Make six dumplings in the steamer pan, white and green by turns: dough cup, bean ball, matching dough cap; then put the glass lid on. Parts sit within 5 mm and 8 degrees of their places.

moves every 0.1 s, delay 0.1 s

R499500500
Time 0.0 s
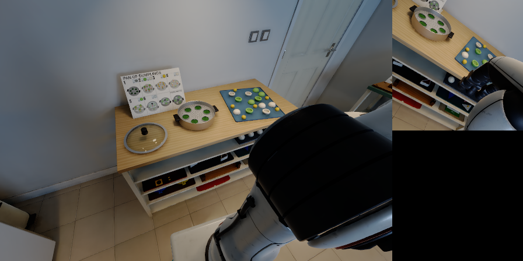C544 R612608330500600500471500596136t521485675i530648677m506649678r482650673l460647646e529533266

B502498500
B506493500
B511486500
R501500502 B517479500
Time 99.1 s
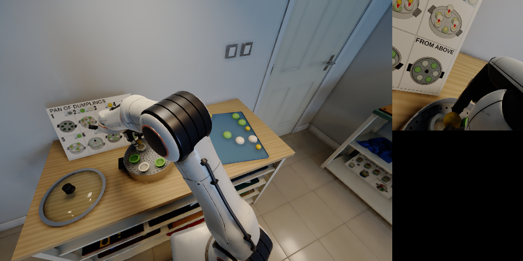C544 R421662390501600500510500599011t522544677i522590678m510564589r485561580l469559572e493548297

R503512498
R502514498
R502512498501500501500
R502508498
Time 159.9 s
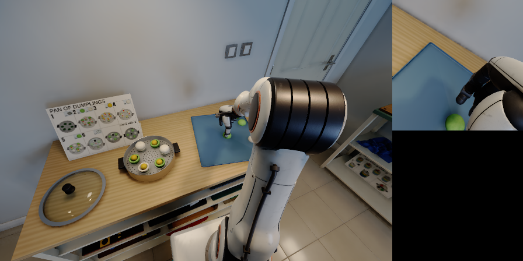C544 R543656410500600500481500598048t521519676i521614678m509561606r486557594l469555584e535537292

R553503508500496500500
R553505508500496499500
R553508507500497499500
R552512507500497499500
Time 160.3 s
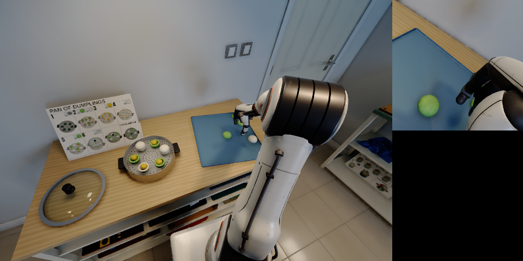C544 R566658414499600500475500597048t521519676i521614678m509561606r486557594l469555584e544541300

R547517506500497499500
R541524505501497500500
R529526504501497500500
R516524502
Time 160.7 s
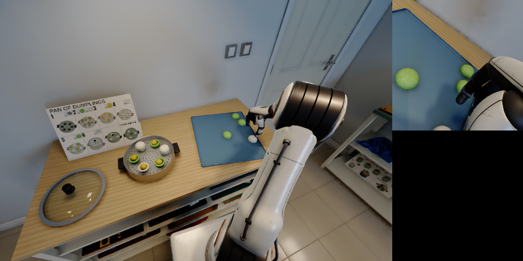C544 R586665417499600500470500596048t521519676i521614678m509561606r486557594l469555584e555549310

R505516500501499499500
R500507499
hold
hold
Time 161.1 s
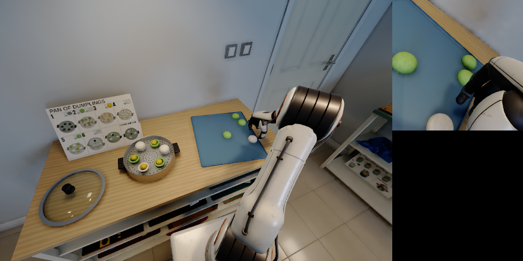C544 R591673417499600500468500595048t521519676i521614678m509561606r486557594l469555584e560554314

hold
hold
hold
R498499499
hold
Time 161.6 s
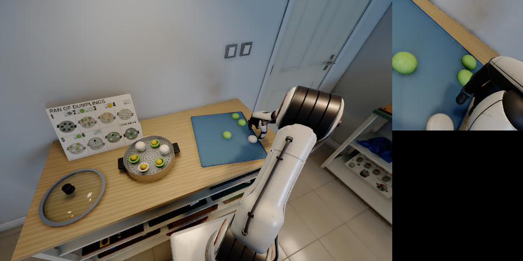C544 R591673417500600500468500595048t521519676i521614678m509561606r486557594l469555584e559553313

hold
hold
R499511497t500506500i500495500
R500522496
R500524497i500495500
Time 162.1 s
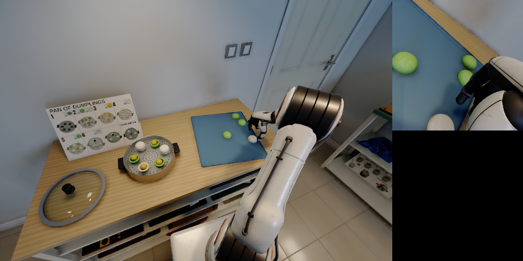C544 R590675417500600500468500595046t521520676i521613678m509561606r486557594l469555584e560554314

R500515498t500504500i500495500
R499507498i500495500
Rt500504500i500495500
Rt500504500i500495500
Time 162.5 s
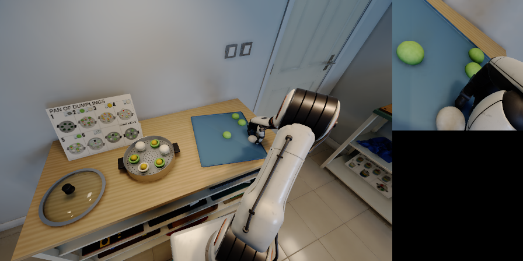C544 R590683416500600500468500595036t521526676i521606678m509561606r486557594l469555584e561556316

Rt500504500i500495500
Rt500504500i500495500
R500499499t500502500i500497499m500500499r500500499
Rt500503500i500496499m500500496r500501497l501501497
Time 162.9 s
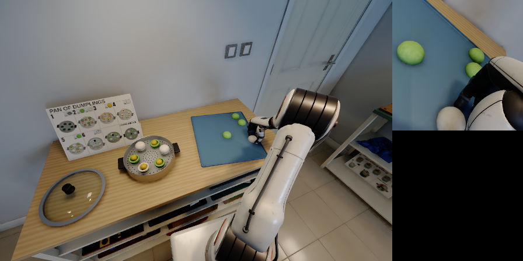C544 R590683417500600500468500595031t521529677i521602678m509561605r486557594l469555584e561556316

R500497499t500505499i500495499m500500495r500500496
R499488499m500500495r500500496l501501496
R498477499m500500496r500501496l500501497
R492464496500497500500
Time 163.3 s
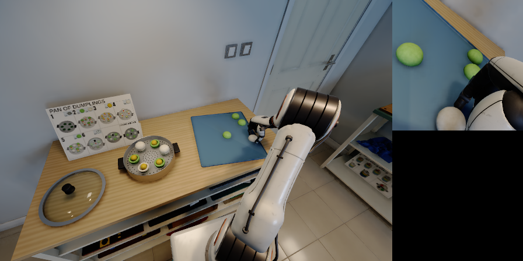C544 R590680416500600500468499595029t521530676i521601678m509562599r486557589l470556580e561556315

R483457493500494500500
R472459489500492500500
R461465485499490500500
R454474482499489500500
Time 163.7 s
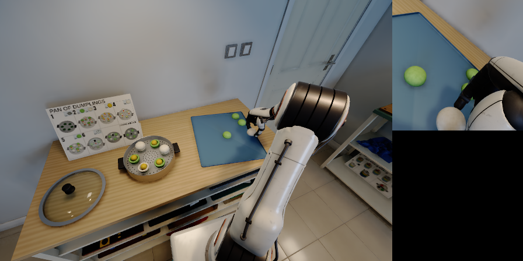C544 R582663413500600501460499592029t521531676i521600678m509561598r486558587l470557579e555548308

R452481481499490500500
R449487480499490501500m500501499r499501499l500500499
R448491480499490501500
R447494480499489501500
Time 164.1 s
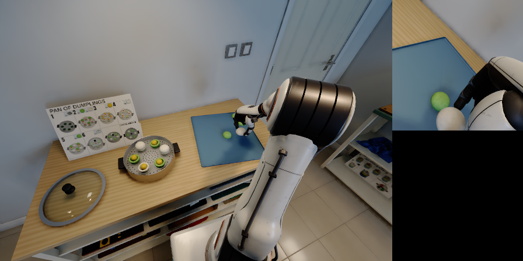C544 R561656405501600501446499584028t521531676i521600678m509562597r486559587l469557578e545541299

R449497480499489501500
R448499480499490501500
R447499480499490501500
R448499480499490501500
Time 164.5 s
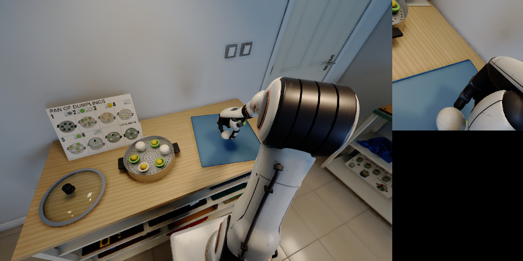C544 R539654397501600501434500575028t521531676i521600678m509562597r486559586l469557578e538537291

R449500479499490502500
R449500480499490502500
R448500480500490501500
R448500480500489501500
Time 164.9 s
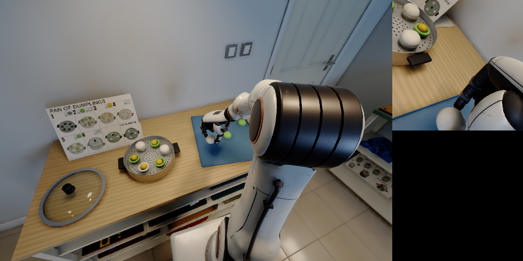C544 R517654389501600500424501565028t521531676i521600678m509562597r486559586l469557578e533535284

R449499480500490501500
R448500480499490502500
R449500479499490502500
R450500480500490501500
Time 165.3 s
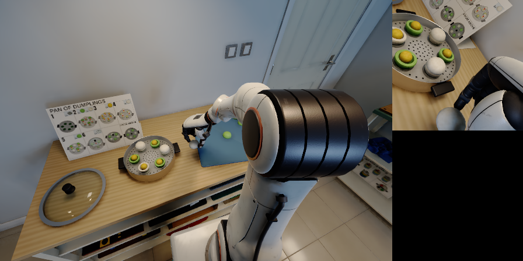C544 R495655380501600500415501552028t521531676i521599678m509562597r486559586l469557578e530534280

R449499480500490501500
R449499480500490502500
R450500481500490502500
R450500480499490502500
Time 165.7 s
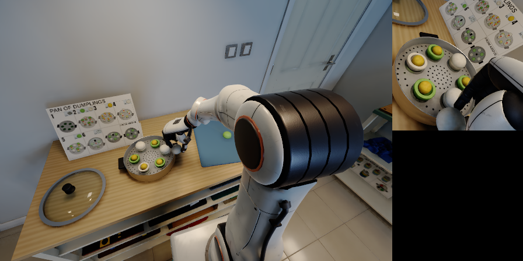C544 R473654372502600501408501539028t521531676i521599678m509562597r486559586l469557578e527534278

R448500480499490502500
R449501480500490502500
R449503480500490501500
R453503482500490501500
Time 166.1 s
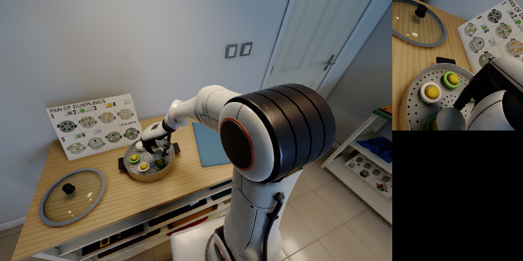C544 R451655363502600500403501525028t521531676i521599678m509562597r486559586l469557578e523535281

R457505483500490502500
R468507487500492502500
R480508492500495502500
R490505496
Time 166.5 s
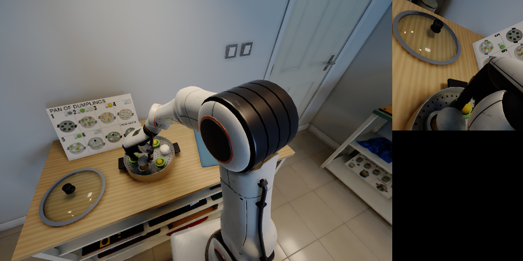C544 R435658357502600501401502512028t521531676i521599678m509562597r486559586l469557578e517537286

hold
hold
hold
hold
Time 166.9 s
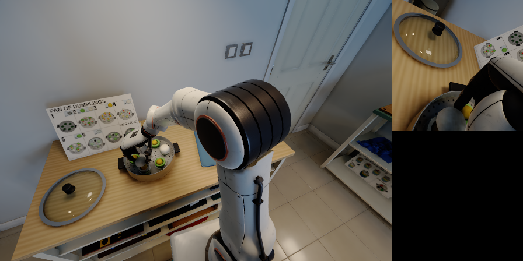C544 R433659357500600501401500511028t521531676i521599678m509562597r486559586l469557578e516537287

hold
R502499500
R503500500
hold
hold
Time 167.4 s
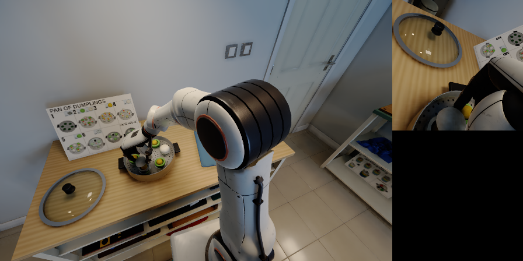C544 R433659357500600501401500511028t521531676i521599678m509562597r486559586l469557578e516537287

hold
R501507500
R502516500
R502519500
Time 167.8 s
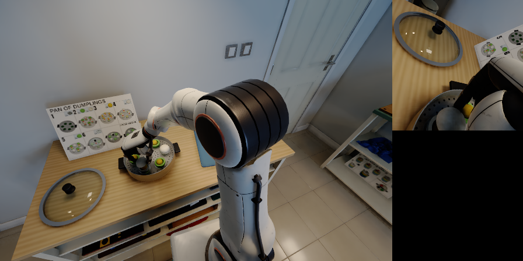C544 R433662357500600501401500511028t521531676i521599678m509562597r486559586l469557578e515537288

R502515500
R501510500
R501505500
R501502500
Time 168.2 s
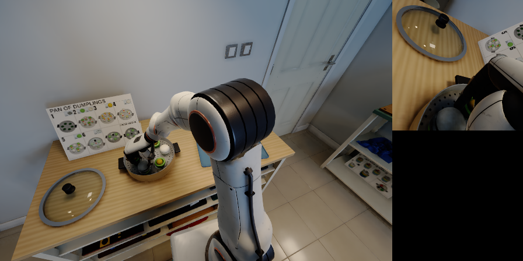C544 R434668357500600500401500511028t521531676i521599678m509562597r486559586l469557578e513539291

hold
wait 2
Rt500501500i500499500
Rt500499500i500499500
Ri500501500
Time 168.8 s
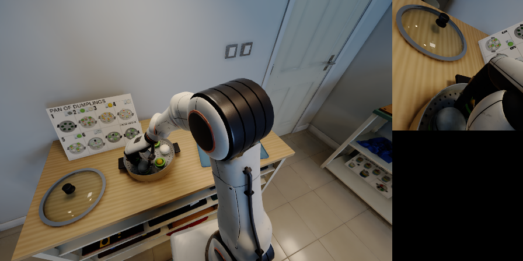C544 R434668357500600501401500511028t521531676i521600678m509562597r486559586l469557578e513539291

Rt500498500i500502500
Rt500498500i500503500
Rt500497500i500503500
Rt500492500i500509500m500500503r500499503l500500502
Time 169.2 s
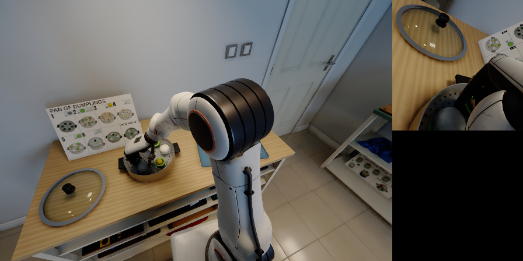C544 R434668357500600501401500511032t521529676i521602678m509562597r486559586l469557578e513539291

Rt500491500i500511500m500499506r500500503l501498504
Rm500500506r500500503l501498504
Rm499500505r500500503l501499503
Rr500500503l501500502
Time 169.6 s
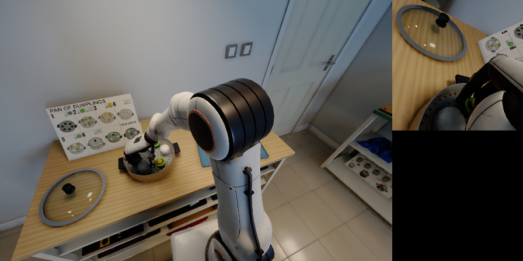C544 R434668357500600501401500511046t521520676i521613678m509562603r486558590l470555582e513539291

Rr500500502l500500502
R502494500r500499502
R503484500
R512477506500502500500
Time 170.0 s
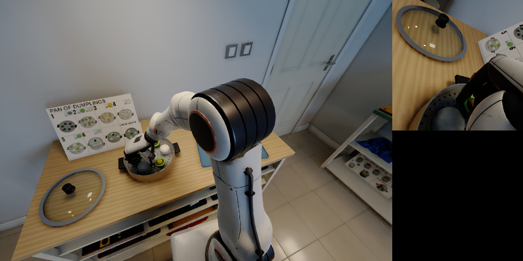C544 R434667357500600501401500511047t521519676i521614678m508562605r486558593l469555584e513539291

R528477515500505500500
R540482522500507500500
R546487525499509500500
R548492527499510500500
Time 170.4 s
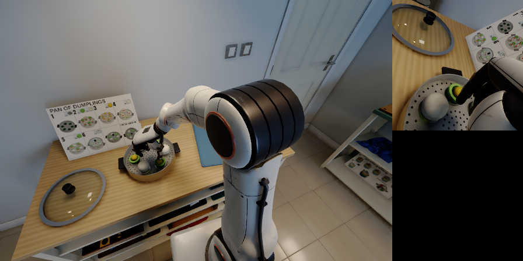C544 R446658364499600501402499519047t521519676i521614678m508562605r486557593l469555584e519536286

R549496527500510499500
R548497526500509499500
R548498527500509499500
R547499527500510498500
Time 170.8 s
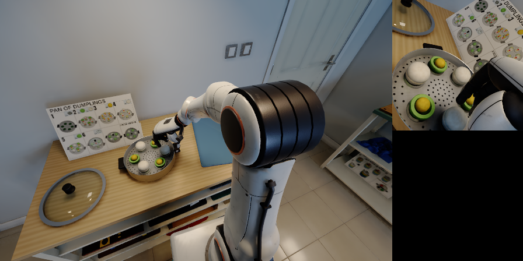C544 R466656376498600500406498533047t521519676i521614678m508562605r486557593l469555584e524536286

R547500527500510498500
R549500527500510499500
R548500527500509499500
R548500527500510499500
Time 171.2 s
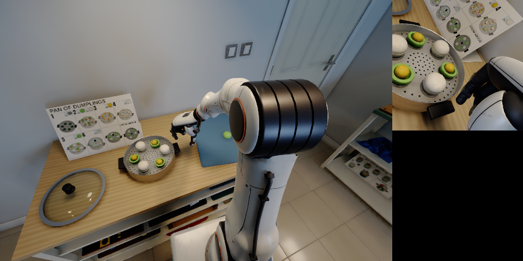C544 R487656388499600500412499547047t521519676i521614678m508562605r486557593l469555584e527537289

R547500527500510499500
R547500527501510498500
R547500526501509498500
R547500526501509499500
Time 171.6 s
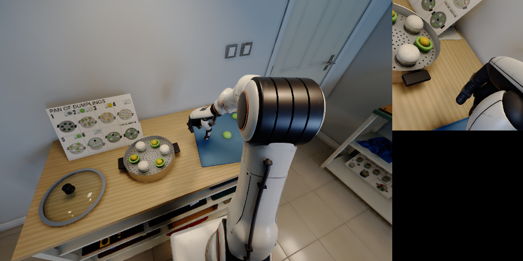C544 R507656400499600500419499559047t521519676i521614678m508562605r486557593l469555584e531538295

R547502526500510499500
R547503527500510499500
R547505527501510499500
R547508527501510499500
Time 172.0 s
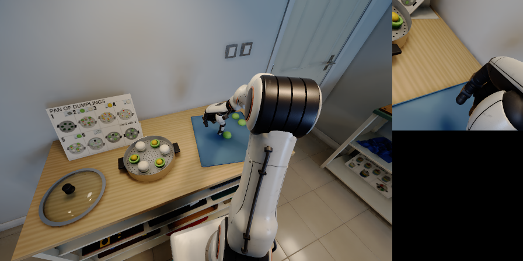C544 R527657412499600499429500570047t521519676i521614678m508562605r486557593l469555584e536542303

R544512525501510499500
R541519523501510499500
R535525520501510499500
R525526514501509499500
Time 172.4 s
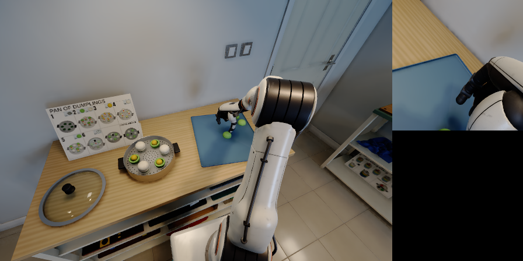C544 R545664423499600499440500580047t521519676i521614678m508562605r486557593l469555584e543548312

R513524507502506499500
R504516502502504499500
R500507499
hold
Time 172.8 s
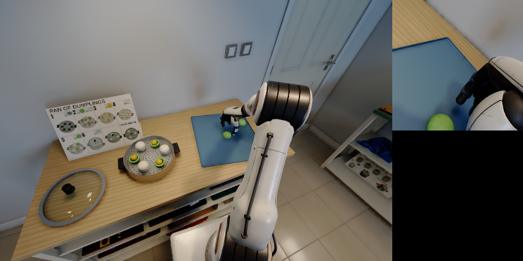C544 R551673426499600500447500585047t521519676i521614678m508562605r486557594l469555584e547552318

hold
hold
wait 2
R499499499
R498499498
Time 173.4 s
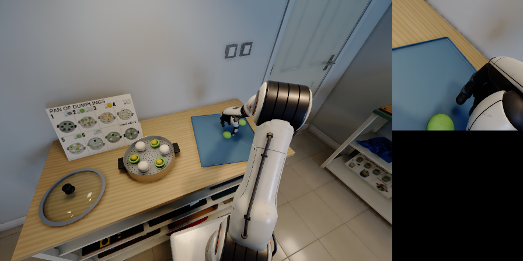C544 R551673426500600500447499585047t521519676i521614678m508562605r486557594l469555584e546552318

hold
hold
hold
R502511499t500506500i500495500
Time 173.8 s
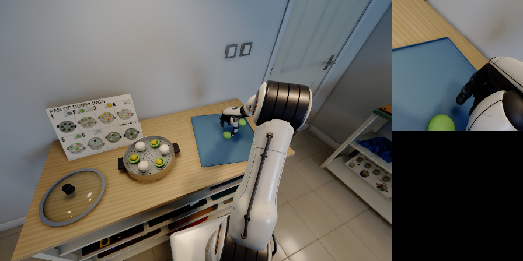C544 R550673426500600500447499585047t521519676i521614678m508562605r486557594l469555584e546552317

R503523498
R502524498i500495500
R501515499t500504500i500495500
R500507499i500495500
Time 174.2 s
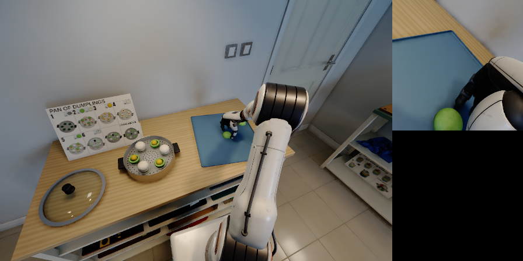C544 R551681425499600500447500585039t521525676i521608678m508562605r486557594l469555584e547555321

Rt500503500i500495500
Rt500504500i500495500
Ri500495500
Rt501504500i500495500
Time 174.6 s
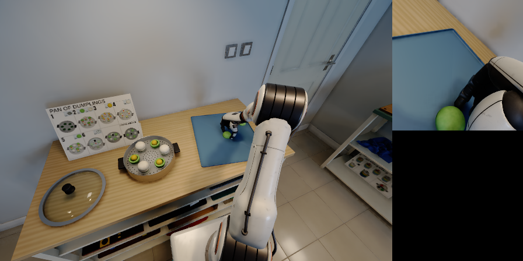C544 R551683425499600500447499585032t521529676i522603678m508562605r486557594l469555584e548555322

Rt501501500i500498499
Rt501503500i500497499m500500497r500500497l501501498
R500497498m500500496r500500496l501501496
R499488498i500497500m500500495r500500496
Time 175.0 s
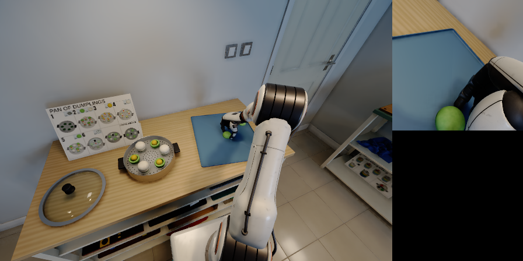C544 R551683425500600500447499585031t521530676i522602678m509562603r486557592l470556583e548555322

R498476498500499500500t500503500m500500496r500501496l501501497
R491462497500496500500m500500497l500501497
R481455495500494500500t499504500i500496500r500501498
R468457492500491499500
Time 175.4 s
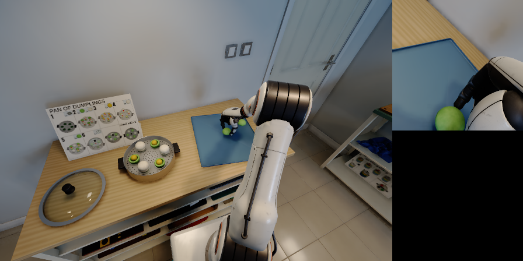C544 R548671425499600501444499583030t522530677i522601678m509562598r486558587l470557579e546552317

R458466488499490499500
R451476486499490500500t500504499i500495499m500501499r500500499
R448482486499489501500
R445488485499489501500
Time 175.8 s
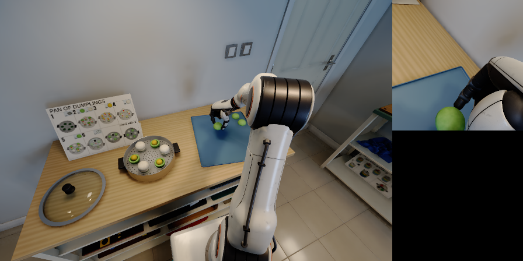C544 R530658420501600501433500574029t521531677i521600678m509562597r486558586l469557578e539545309

R445491486499489500500
R445495485499489501500
R445497486499490501500
R445498485500490501500
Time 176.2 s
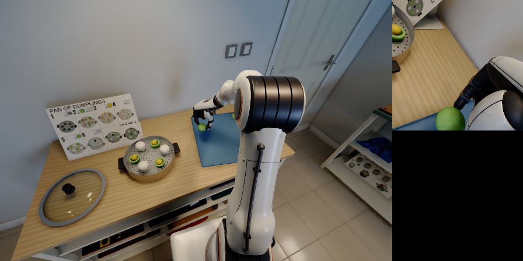C544 R507655414501600500421501562028t521531676i521600678m509563597r486558586l469557578e532543306

R445498485500489501500
R445499485500489501500
R446500486500490501500
R446500485500490501500
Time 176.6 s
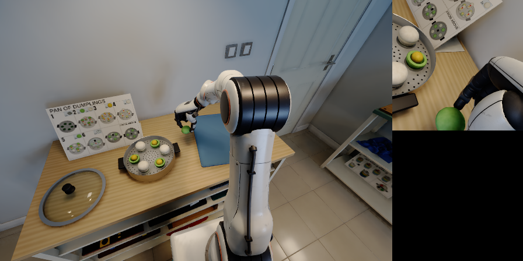C544 R483655408501600500413501549028t521532676i521600678m509563597r486558586l469557578e526542305

R445500485499490501500
R445500486499490502500
R446502486500489502500
R449503486501489501500
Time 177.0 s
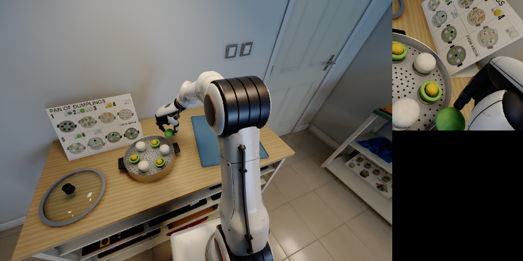C544 R459655402501600499406501535028t521532676i521600678m509563597r486558586l469557578e519544306

R455505487500491501500
R466506491500493502500
R478508495500494502500
R490505497
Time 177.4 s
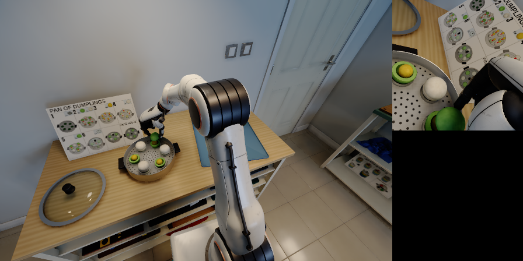C544 R441658397501600500402501522028t521532676i521600678m509563597r486558586l469557578e512547309

hold
hold
hold
hold
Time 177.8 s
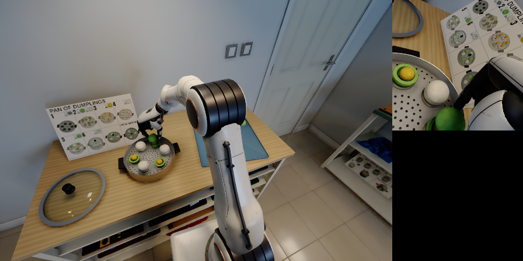C544 R439659397500600500402500520028t521532676i521600678m509563597r486558586l469557578e510548311

hold
R502499500
R503499500
hold
hold
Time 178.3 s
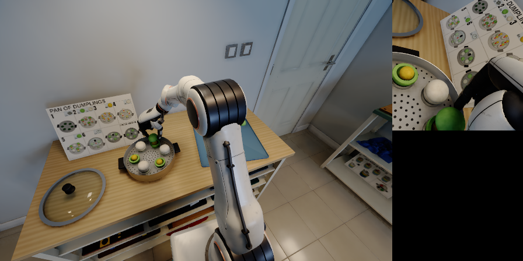C544 R440659397500600500402500521028t521532676i521599678m509563597r486558586l469557578e511548311

hold
R501508500
R501516501
R501519500
R501515500
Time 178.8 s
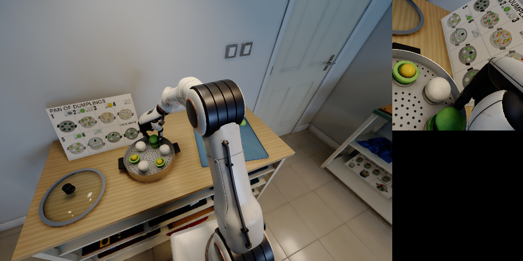C544 R440663398500600500402500521028t521532676i521599678m509563597r486558586l469557578e510549312

R501510499
R501506499
R501503499
hold
